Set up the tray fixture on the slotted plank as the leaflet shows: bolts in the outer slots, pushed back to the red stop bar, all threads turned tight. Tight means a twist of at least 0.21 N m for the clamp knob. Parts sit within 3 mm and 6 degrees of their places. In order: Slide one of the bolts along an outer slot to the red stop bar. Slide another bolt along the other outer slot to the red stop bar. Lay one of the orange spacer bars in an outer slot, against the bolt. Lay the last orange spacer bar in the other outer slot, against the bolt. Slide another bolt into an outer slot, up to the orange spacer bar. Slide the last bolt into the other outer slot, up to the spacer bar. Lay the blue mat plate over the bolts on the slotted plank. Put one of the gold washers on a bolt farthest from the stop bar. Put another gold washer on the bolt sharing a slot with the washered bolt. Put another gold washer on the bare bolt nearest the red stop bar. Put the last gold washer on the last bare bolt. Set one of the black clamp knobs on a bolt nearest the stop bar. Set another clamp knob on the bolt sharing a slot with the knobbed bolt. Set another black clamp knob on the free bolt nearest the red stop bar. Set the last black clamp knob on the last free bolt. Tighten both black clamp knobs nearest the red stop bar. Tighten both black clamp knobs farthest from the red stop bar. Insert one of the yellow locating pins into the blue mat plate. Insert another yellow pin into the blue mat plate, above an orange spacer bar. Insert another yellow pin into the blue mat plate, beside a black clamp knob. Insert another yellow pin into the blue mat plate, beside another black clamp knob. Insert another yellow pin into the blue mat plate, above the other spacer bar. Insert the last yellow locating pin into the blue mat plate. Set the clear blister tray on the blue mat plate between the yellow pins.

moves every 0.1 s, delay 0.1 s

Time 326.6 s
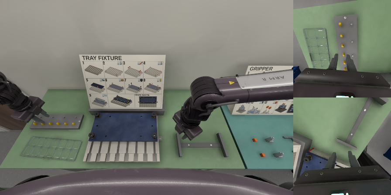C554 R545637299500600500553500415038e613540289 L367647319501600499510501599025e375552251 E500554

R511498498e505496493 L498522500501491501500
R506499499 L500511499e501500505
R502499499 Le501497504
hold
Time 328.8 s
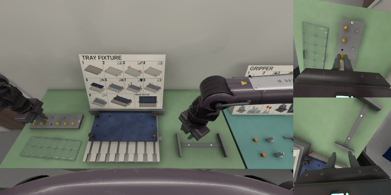C554 R549636299500600500553500415038e615538287 L368645319500600500491500600010e374550250 E500554

L547485504499481500500
L555495505499480500500
Re499499501 L558499505500479500500e505498520
L558499505500479500500e507497523
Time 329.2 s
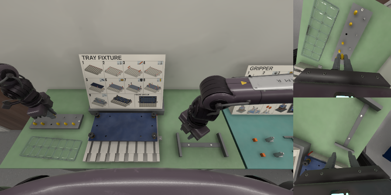C554 R549636299500600500553500415038e615538287 L389640322500600499463501593010e375550254 E500554

L558499505500479500500e509498528
L557500504500479499500
L557499505500478499500
L558499505500478500500
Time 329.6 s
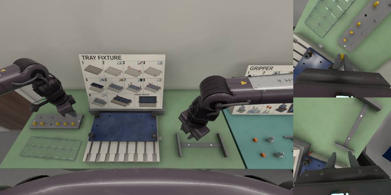C554 R548636299500600500553500415038e615538287 L414640325500600499435500576010e379550266 E500554

L558499505500479500500e521496539
L557500505500479500500e526490539
L553505505501479500500e530493538
L546512503500479500500e528502533
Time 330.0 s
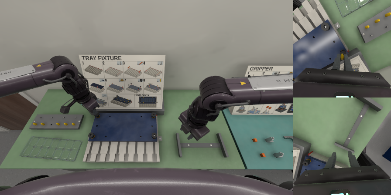C554 R548636299500600500553500415038e615538287 L439641327499600499414500551010e390547283 E500554

L529518501500480499500
L513521500501483499500
L503513499501490500500
L500503499500497500500
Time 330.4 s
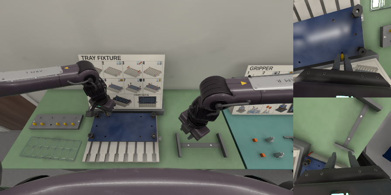C554 R548636298500600500553500415038e614538286 L450649328500600499403500526010e395551289 E500554

hold
hold
hold
hold
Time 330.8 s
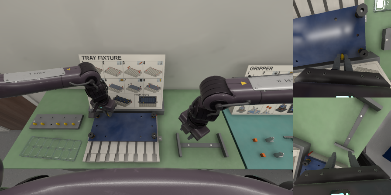C554 R548636299500600500553500415038e615538287 L450649329500600499403500525010e395551289 E500554

L499500499
hold
L499499499
hold
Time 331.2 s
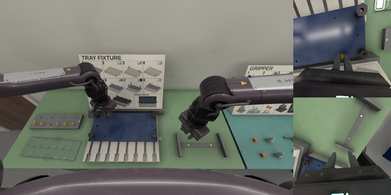C554 R548636299500600500553500415038e615538287 L450649329500600499403500525010e395551289 E500554

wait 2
L500500499
L500502499
L500504499
L500505499
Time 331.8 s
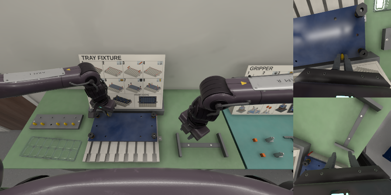C554 R548636299500600500553500415038e615538287 L450650329500600499403500525010e395552289 E500554

L500505498
L500505498
L500505499
L500504499
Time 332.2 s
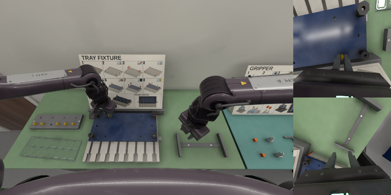C554 R548636299500600500553500415038e615538287 L450652328500600499403500525010e396553289 E500554

L500502499
L500501499
hold
hold
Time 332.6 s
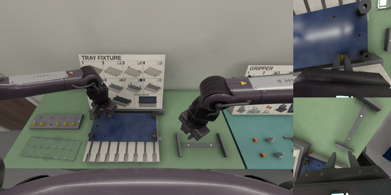C554 R548636299500600500553500415038e615538287 L450654329500600499403500525010e396554290 E500554

hold
L500500499500500500512
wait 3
L500498499
R504500499 L499487499501502500500
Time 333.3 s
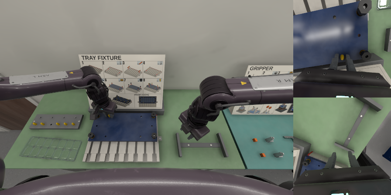C554 R548636299500600500553500415038e615538287 L450654328500600499403500525022e396554289 E500554

R510500499 L497473499501504500503
R515499498 L486469496500507500500
R519499498 L470474493499510500500
R522499498 L455485491500510500500e475490470
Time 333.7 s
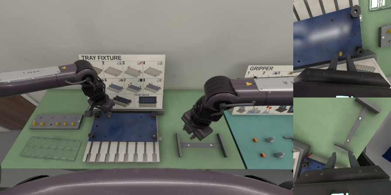C554 R553636298500600500553500415038e620539280 L445643328500600500406500533025e389549283 E500554

R524499499 L446494490500509500500e474494465
R526500500 L443499489500510500500e476498463
R527500500 L442500490500510500500
R526500499 L444502490500510500500
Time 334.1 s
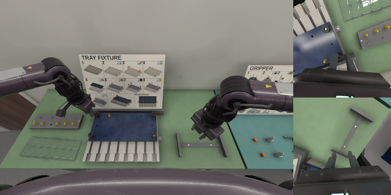C554 R565637299500600500553500415038e628542268 L422641324500600500412500548025e379547266 E500554

R525500498 L447505490500510500500
R522500499 L457513491500511501500
R518500499 L471523494500512501500
R515500499 L484527497500511501500
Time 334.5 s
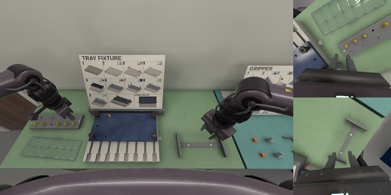C554 R575637299500600500553500415038e632545258 L401646320500600500421500561025e375550257 E500554

R511499500 L493526499500509500500
R506499500 L499517499500506500500
hold
R501500498
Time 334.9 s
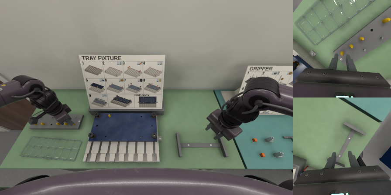C554 R578637299500600500553500415038e633546255 L398655319500600499429501570025e376551258 E500554

hold
hold
L500499499
hold
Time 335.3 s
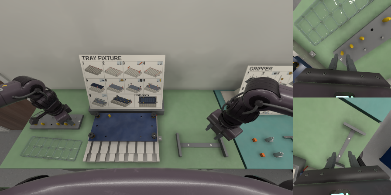C554 R578637299500600500553500415038e633546255 L398655319500600499429501570025e376551258 E500554

R499499500
hold
R500500499
hold
hold
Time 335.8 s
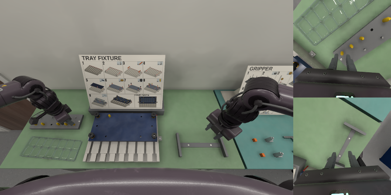C554 R578637299500600500553500415038e633546256 L398655319500600499429501570025e376551258 E500554

L501511499
L501521499
L501519499
L500511499501500500475
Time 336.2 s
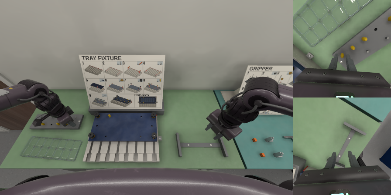C554 R578637299500600500553500415038e633546256 L398662319500600499429501570025e377553260 E500554

L500505499
hold
hold
hold
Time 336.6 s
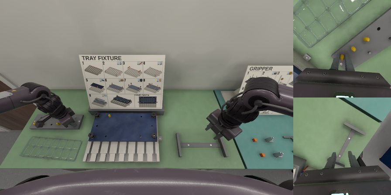C554 R578637299500600500553500415038e633546256 L398663320500600500429500570011e377553260 E500554

hold
hold
hold
L501482498
L501466498
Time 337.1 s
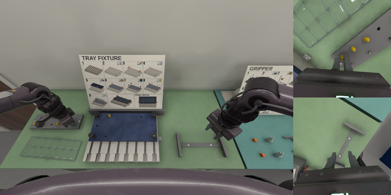C554 R578637299500600500553500415038e633546255 L398660319500600500429500570010e376553259 E500554

Re499499501 L504459499e497489493
L512459499
L529467498
L546479497
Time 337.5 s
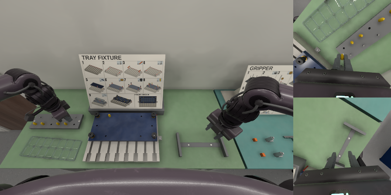C554 R578636299500600500553500415038e633545256 L404643319500600501428500570010e375548256 E500554

L557490497
L562497496e516496536
L563499496e518495539
L562499496e524497542
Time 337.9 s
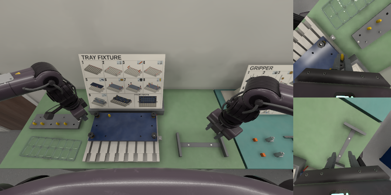C554 R578636299500600500553500415038e632545255 L431640318500600500429500570010e381546270 E500554

L563500495
L563499495
L563499496e541493544
L563499496e547492542
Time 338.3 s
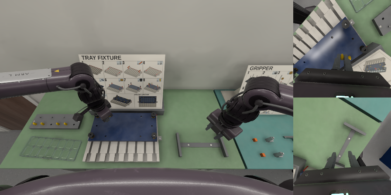C554 R578637299500600500553500415038e633545256 L459641317500600500429500570010e396546290 E500554

L562499496e550497537
L562500495e552501532
L562499496e559493528
Re499499503 L560500496e560495522
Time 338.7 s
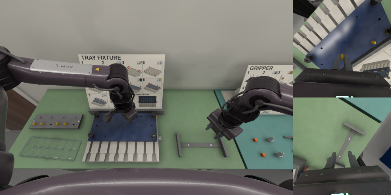C554 R578637299500600500552500415038e632545255 L487641316500600500428500570010e420544305 E500554

L558504496e556504515
Re499501502 L552511495e551513510
L534517497e537513505
L516521499e520515502
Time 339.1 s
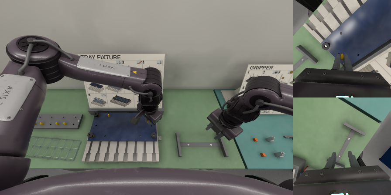C554 R577636299500600500553500415038e631545255 L508645315499600500429500570010e441547310 E500554

L503515499e507511501
L499504499
hold
hold
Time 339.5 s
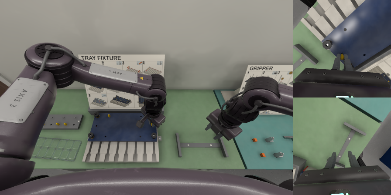C554 R578637299500600500553500415038e632545256 L510649315500600500428500570010e443549310 E500554

L499500499
L499501499
L498502498
L498503498
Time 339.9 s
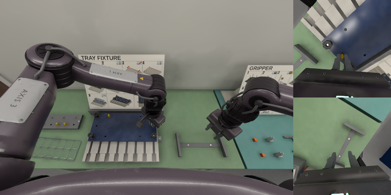C554 R578637299500600500552500415038e632545256 L510650315500600500429500570010e443550310 E500554

L499505499
L499505499
L499505499
L499505499
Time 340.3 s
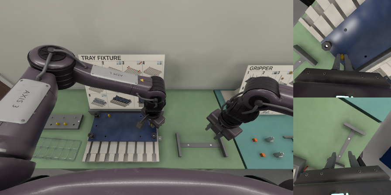C554 R578637299500600500553500415038e632545256 L510652315500600500429500570010e443551310 E500554

L499504499
hold
hold
hold
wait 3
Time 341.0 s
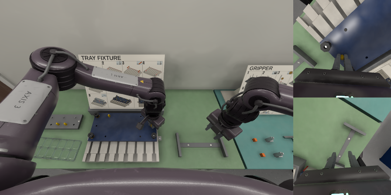C554 R578637299500600500553500415038e632545255 L510654314500600500429500570010e443552310 E500554

hold
L498500498500500500512
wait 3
L499499499
hold
hold
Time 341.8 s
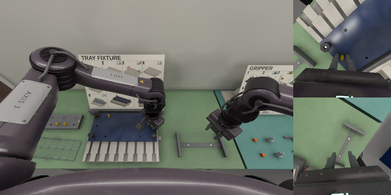C554 R578637299500600500553500415038e632545256 L509654314500600500429500570022e443552310 E500554

hold
L499494499
L498480499
L490470499500500500504
L473472500
